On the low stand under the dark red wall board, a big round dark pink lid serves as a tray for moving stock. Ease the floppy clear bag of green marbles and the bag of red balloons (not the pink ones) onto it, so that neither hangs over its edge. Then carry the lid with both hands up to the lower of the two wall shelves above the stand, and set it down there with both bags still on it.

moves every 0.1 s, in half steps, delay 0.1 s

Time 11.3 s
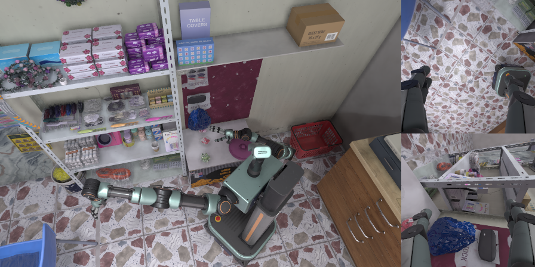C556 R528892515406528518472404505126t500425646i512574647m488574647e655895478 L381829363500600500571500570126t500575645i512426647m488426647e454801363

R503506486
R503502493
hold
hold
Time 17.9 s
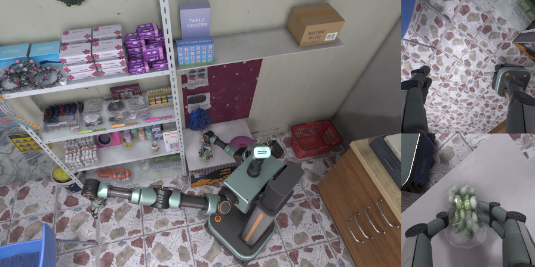C556 R512973516488596475410499543037t500471644i512524646m488526646e576901477 L380829363500600500571500570126t500575645i512426647m488426647e454801363

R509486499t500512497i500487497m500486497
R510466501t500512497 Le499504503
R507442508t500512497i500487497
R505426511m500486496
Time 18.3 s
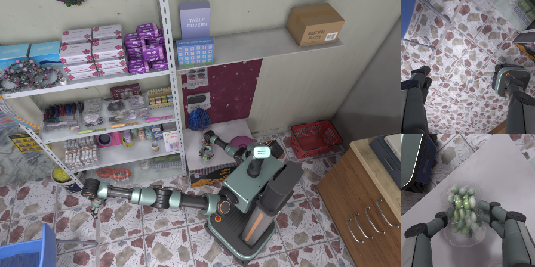C556 R513970516489596475410501543041t500468645i512525647m488527647e577902476 L380829363500600500571500570126t500575645i512426647m488426647e454801362

R506432510t500514497
R505446509t500515497i500486496m500485496
R503470505
R501488502t500516496
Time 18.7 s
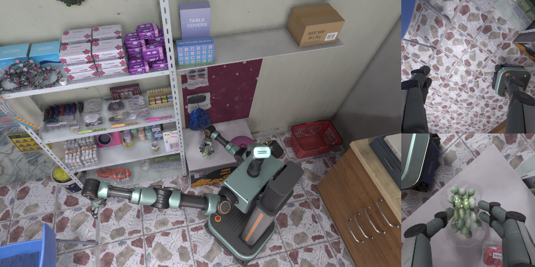C556 R514957518489596475410500543042t500467645i512525647m488527647e578902477 L380829363500600500571500570126t500575645i512426647m488426647e454801362

hold
hold
Rt500515496
hold
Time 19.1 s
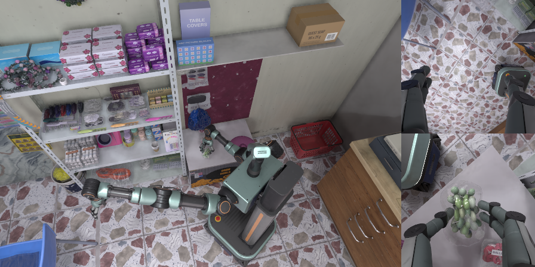C556 R514956518489596475410501543042t500467645i512525647m488527647e578902477 L380829363500600500571500570126t500575645i512426647m488426647e454801362

Ri500487496
hold
Rm500486496
hold
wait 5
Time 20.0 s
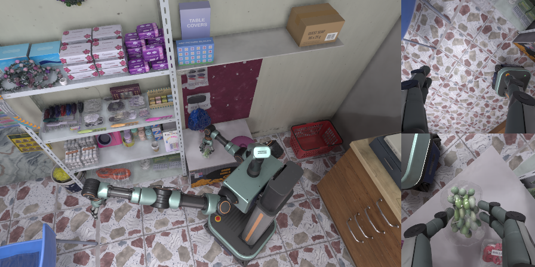C556 R514956518489596475410501543042t500467645i512525647m488527647e578902477 L380829363500600500571500570126t500575645i512426647m488426647e454801362

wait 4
Ri500487496m500485496
hold
Rt500516496
hold
hold
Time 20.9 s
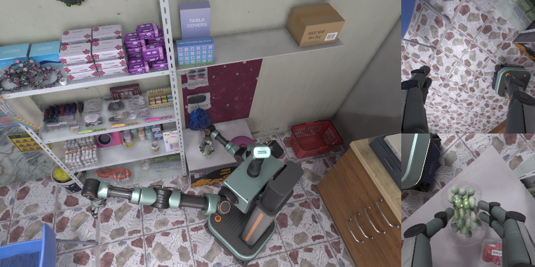C556 R514956518489596475410501543042t500467645i512525647m488527647e578902477 L380829363500600500571500570126t500575645i512426647m488426647e454801362

hold
R525496506
R551494511503502498500
R576494517505504497500
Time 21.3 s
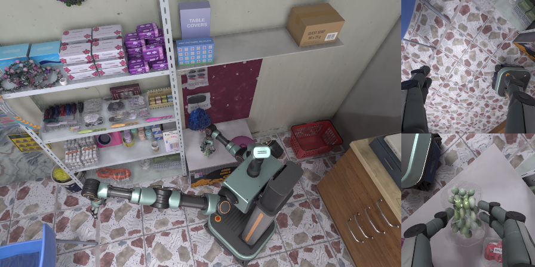C556 R518956519489596475410501543042t500467645i512525647m488527647e579902477 L380829363500600500571500570126t500575645i512426647m488426647e454801362

R591492519505506497500
R600492521505506497500
R600494521505504497500
R601494523505504497500
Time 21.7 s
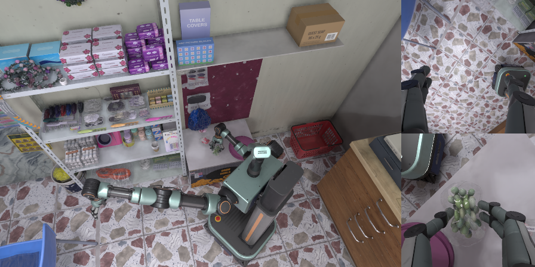C556 R537955523490598480412501547042t500467645i512525647m488527647e595908477 L381829363500600500571500570126t500575645i512426647m488426647e454801362

R601494523505506497500
R601496523505506497500
R601498523505506497500
R601498523507506496500
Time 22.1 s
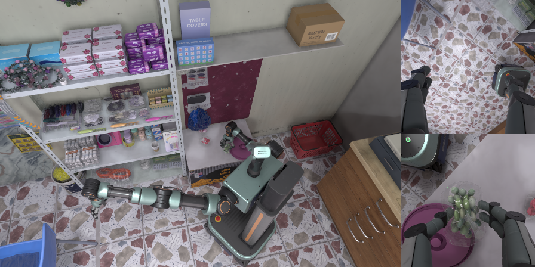C556 R559954529492598485414500550042t500467645i512525647m488527647e616908481 L381829363500600500571500570126t500575645i512426647m488426647e454801362

R598496523507504496500
R601496523505504497500
R600498521505506497500
R597498521504506495500
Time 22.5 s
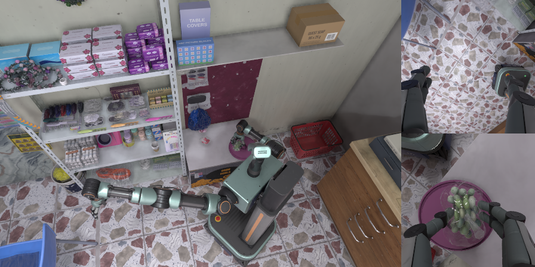C556 R581954534494599490415500553042t500467645i512525647m488527647e640900486 L381829363500600500571500570126t500575645i512426647m488426647e454801363

R595496522504506495500
R576496517505504497500
R557496512503502498500
R532496506502502499500
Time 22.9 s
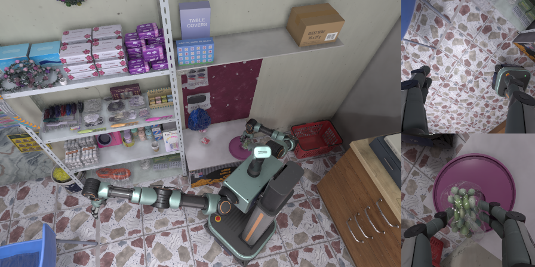C556 R599954538496600493417501556042t500467645i512525647m488527647e660883491 L381829363500600500571500570126t500575645i512426647m488426647e454801363

hold
hold
hold
hold
hold
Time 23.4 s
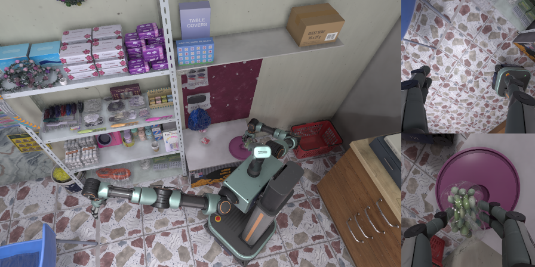C556 R602954539497600494418501557041t500467645i512525647m488527647e663878492 L381829363500600500571500570126t500575645i512426647m488426647e454801363

hold
hold
hold
hold
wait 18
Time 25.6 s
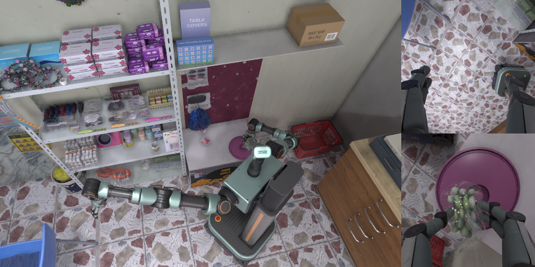C556 R602954539497600494418501557042t500467645i512525647m488527647e663879492 L381829363500600500571500570126t500575645i512426647m488426647e454801363

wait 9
R502500499
R501518497
R501538497
R501546497
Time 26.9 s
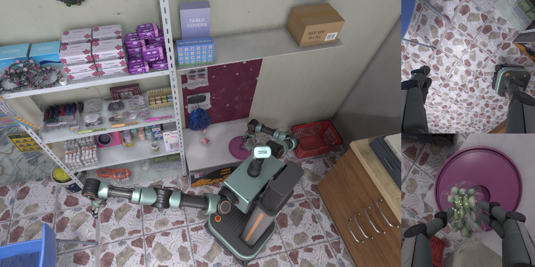C556 R602958538497600494418501557042t500467645i512525647m488527647e662880491 L381829363500600500571500570126t500575645i512426647m488426647e454801363

R501544497
R501542497
R502534499
R502520499
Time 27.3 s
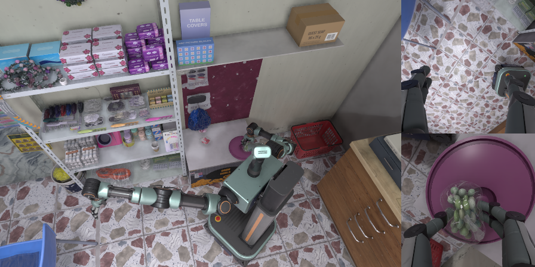C556 R601967538496600494418500557041t500467645i512524646m488527647e657889486 L381829363500600500571500570126t500575645i512426647m488426647e454801363

hold
Rt500517496i500488498
Rm500485496
hold
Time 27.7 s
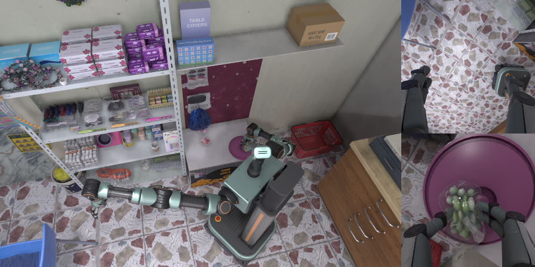C556 R601968539496600494418500557040t500467645i512522645m488526647e656890485 L381829363500600500571500570126t500575645i512426647m488426647e454801363

Rm500486496
R504510495t500514497i500493499m500490497
Rt500503500i500505501m500502500
Rt500491500i500518501m500515500
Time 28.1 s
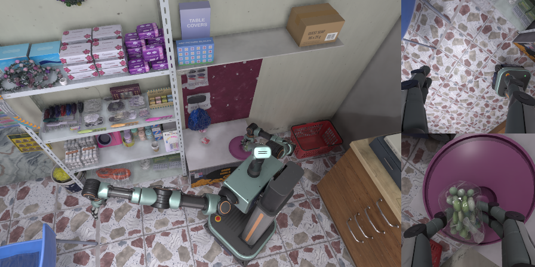C556 R601968539496600494418500557041t500466645i512523646m488526647e656890485 L381829363500600500571500570126t500575645i512426647m488426647e454801363

Rt500490500i500520501m500516500
R501508495t500493499i500517500m500514499
Rt500496500i500514500m500509499
R501502497500500500500i500512500m500503499
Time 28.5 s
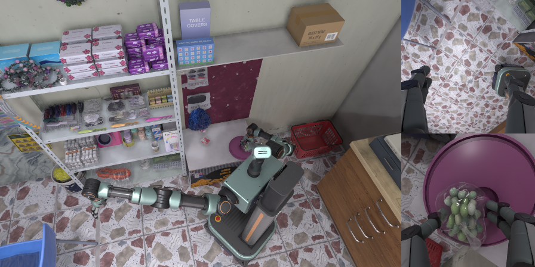C556 R602969538496600494418500557072t500454645i512542646m488543647e656891485 L381829363500600500571500570126t500575645i512426647m488426647e454801363

Ri500502500
Ri500497500m500499500
Rt500501500i500495500
Rt500502501
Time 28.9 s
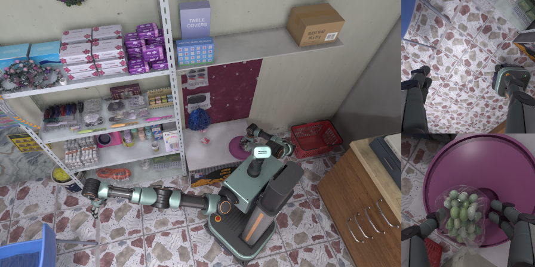C556 R602969538496600494418500557076t500452645i512547646m488545646e656891485 L381829363500600500571500570126t500575645i512426647m488426647e454801363

hold
Rt500502500
Rt500502500
Rt500502500
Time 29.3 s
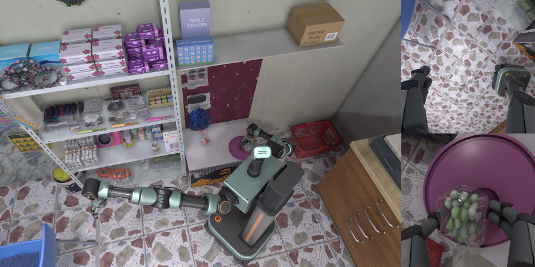C556 R602969538496600494418501557073t500454646i512544646m488545646e656891485 L381829363500600500571500570126t500575645i512426647m488426647e454801363

R500494500t500495500i500506501m500506501
R494474501503494501500t500485500i500514501m500514501
R488450503504488500500t500473498i500519500m500519500
R478430502507480500500t500469496i500523500m500523500
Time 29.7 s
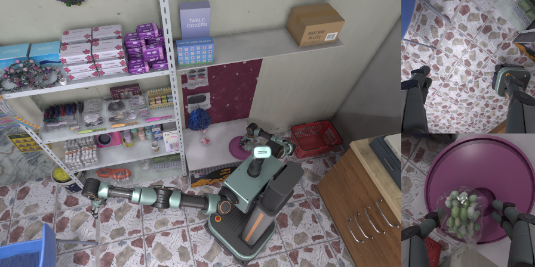C556 R601966538496600495416500554092t500444646i512554647m488554647e657890486 L381829363500600500571500570126t500575645i512426647m488426647e454801363

R463424504510474501500t500484499
R444444508510470501500t500497500i500509499m500509499
R430472512510470501500t500502501
R418488512512468500500t500502501
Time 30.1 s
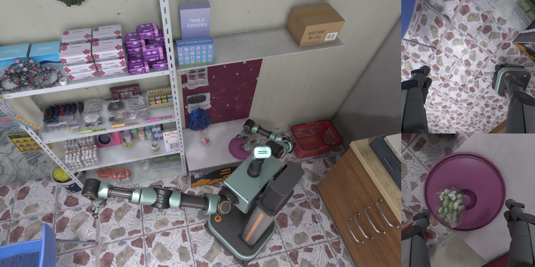C556 R591953540496600502407496536126t500424645i512573647m488574647e656888489 L381829363500600500571500570126t500575645i512426647m488426647e454801363

R417496513512468500500
R412498513512466500500
R416500511512468500500
R416500511512468500500
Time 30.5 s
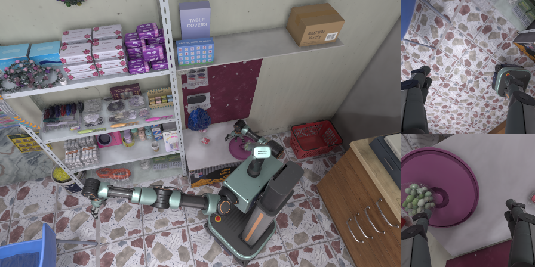C556 R572952543495600509401494512126t500425645i512574646m488574646e635902485 L381829363500600500571500570126t500575645i512426647m488426647e454801363

R415498514514466501500
R415498514514468501500
R414498512512468500500
R415498514512468500500
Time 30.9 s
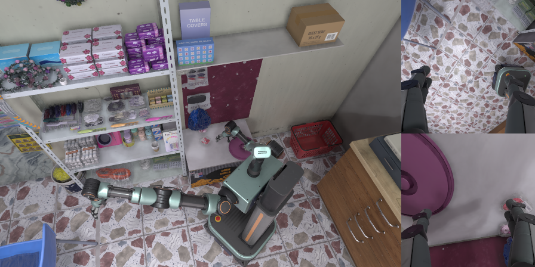C556 R553952546492598516401494487126t500425645i512574646m488574646e615908481 L381829363500600500571500570126t500575645i512426647m488426647e454801363

R417498513513466502500
R417500513513466502500
R417498513513468502500
R418498512513470502500
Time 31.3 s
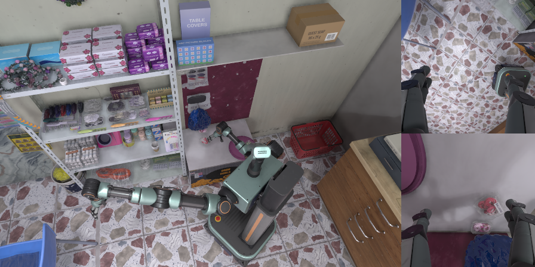C556 R534952549487597522408497462126t500425645i512574646m488574646e597907479 L380829363500600500571500570126t500575645i512426647m488426647e454801363

R427498511510472501500
R442498509507478500500
R460498508507484500500
R483498503
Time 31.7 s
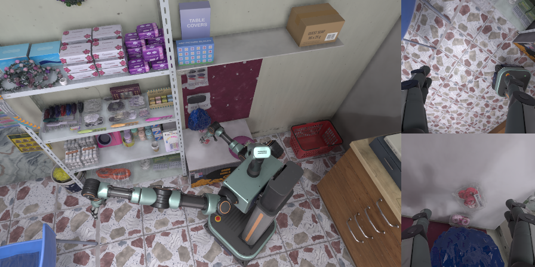C556 R519952552483595526417500445126t500425645i512574646m488574646e585904480 L380829363500600500571500570126t500575645i512426647m488426647e454801363

R496498500501498502500
hold
hold
R498516508t500505500i500494500m500495500
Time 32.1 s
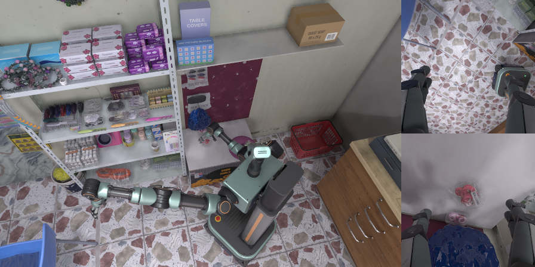C556 R518952552482595526418500443126t500425645i512574646m488574646e583903480 L380829363500600500571500570126t500575645i512426647m488426647e454801363

R493536519t500512500i500487500m500488500
R488552523t500512500i500488500m500488500
R487558524t500510500i500489500m500489500
R492558517t500507500i500488500m500489500
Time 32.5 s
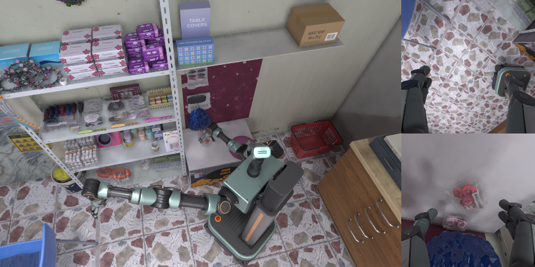C556 R515961556482595526418500443107t500437646i512561647m488562647e581901482 L380829363500600500571500570126t500575645i512426647m488426647e454801363

R496554509t500505500i500488500m500488500
R499544503t500505500i500489500m500489500
R502534499t500507500i500488500m500488500
R502520499t500508500i500488500m500488500
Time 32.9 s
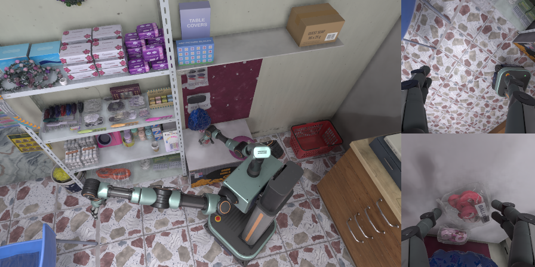C556 R514972558482595526418500443086t500444646i512547647m488549647e578897486 L380829363500600500571500570126t500575645i512426647m488426647e454801363

Rt500509500i500488500m500488500
Rt500509500i500488500m500488500
Rt500509500i500488500m500488500
Rt500510500i500488500m500488500
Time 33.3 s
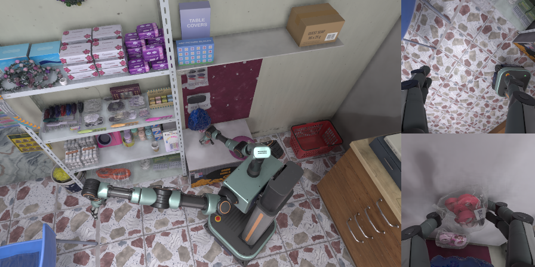C556 R514974558482595526418500443065t500453646i512534647m488537647e577896487 L380829363500600500571500570126t500575645i512426647m488426647e454801362

Rt500510500i500487500m500488500
Rt500511500i500487500m500487500
Rt500512499i500488499m500487499
Rt500501499i500493499m500488499
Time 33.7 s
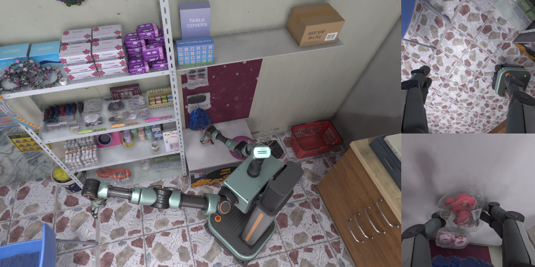C556 R514974558482595526418500443045t500462646i512523648m488526648e577896487 L380829363500600500571500570126t500575645i512426647m488426647e454801362

Rt500497499i500493499m500493499
Rm500493499
Rt500512499i500493498m500494498
Rt500522496i500488495m500489495
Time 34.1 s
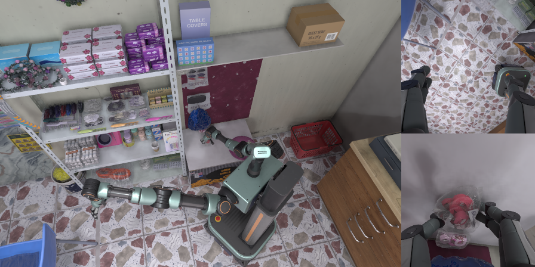C556 R514974558482595526418500443042t500459646i512518647m488519647e577896487 L380829363500600500571500570126t500575645i512426647m488426647e454801363

Rt500529493i500483493m500483493
R502498499t500521494
Rt500516495i500487495m500486496
Rt500513496i500488496m500487496
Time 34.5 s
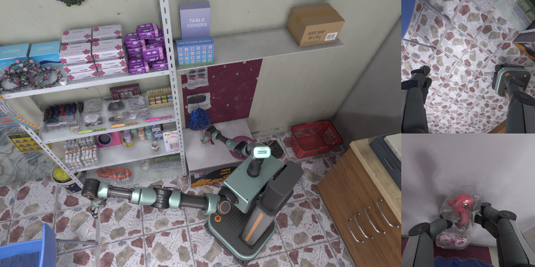C556 R514974558482595526418500443013t500479642i512508644m488510644e577896487 L380829363500600500571500570126t500575645i512426647m488426647e454801363

Rt500513496i500488496m500488496
Rt500513496i500488496m500488496
Rt500513496i500488496m500488496
hold
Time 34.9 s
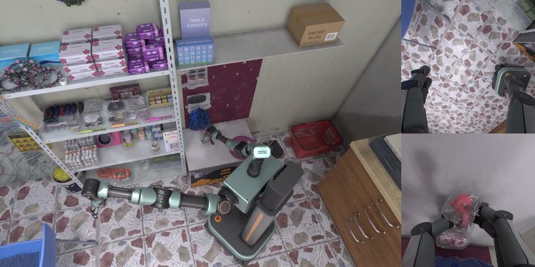C556 R514974558482595526418500443007t500482642i512505644m488507644e577896486 L380829363500600500571500570126t500575645i512426647m488426647e454801363

Rt500512496m500489496
Rt500510497i500491497m500491497
Rt500508498i500492497m500492497
Rt500507499i500494498m500493498
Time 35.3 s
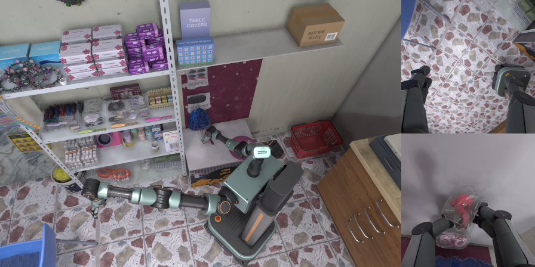C556 R514974558482595526418500443007t500481643i512505645m488506645e577896486 L380829363500600500571500570126t500575645i512426647m488426647e454801362

R502494499t500505499i500495498m500495499
R503478498t500504499i500496499m500496499
R506460494t500503499i500497499m500497499
R506440491t500502500i500498500m500498500
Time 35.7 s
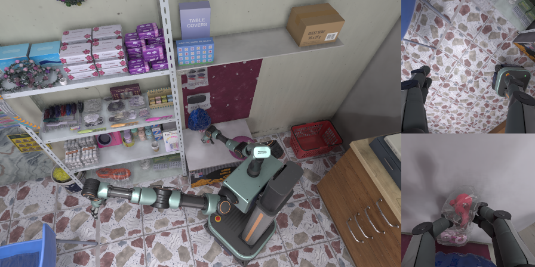C556 R514971557482595526418500443009t500480645i512505646m488506646e578897486 L380829363500600500571500570126t500575645i512426647m488426647e454801362

R508428490t500501500
R506436491t500501500i500498500m500498500
R506454494
R503474498m500498499
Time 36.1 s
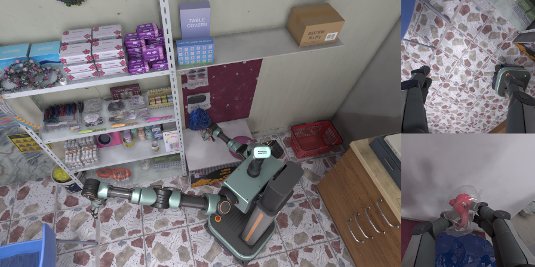C556 R516958556482595527418500443012t500478645i512506647m488507647e581901483 L380829363500600500571500570126t500575645i512426647m488426647e454801362

Ri500498499
hold
hold
Rt500501500m500499500
hold
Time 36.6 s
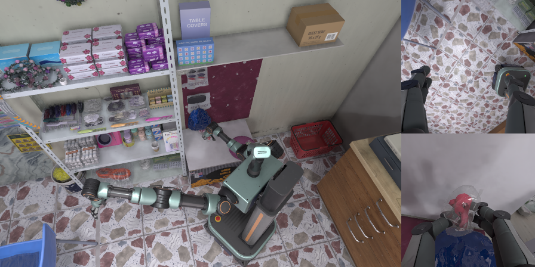C556 R516956555482595526418500443012t500477646i512506647m488507647e582901482 L380829363500600500571500570126t500575645i512426647m488426647e454801362

hold
hold
hold
hold
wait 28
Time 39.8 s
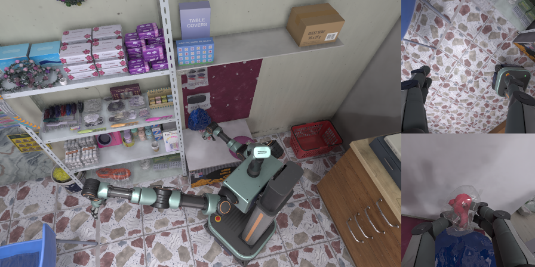C556 R516956555482595526418500443013t500477646i512506647m488508647e582901482 L380829363500600500571500570126t500575645i512426647m488426647e454801363

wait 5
R518496499500508500500
R536496497498518501500
R553496496496526500500
R562496495496532500500
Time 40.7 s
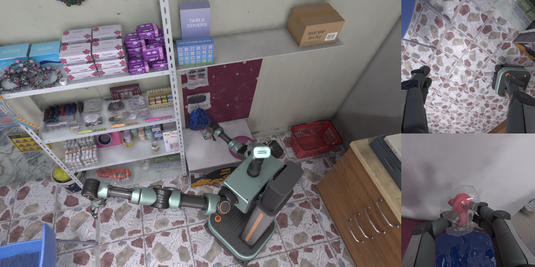C556 R519956555483595527414500449013t500477646i512506647m488508647e584902481 L380829363500600500571500570126t500575645i512426647m488426647e454801362

R566496493496534500500
R567496495495534499500
R570496495495536499500
R570496495496536500500
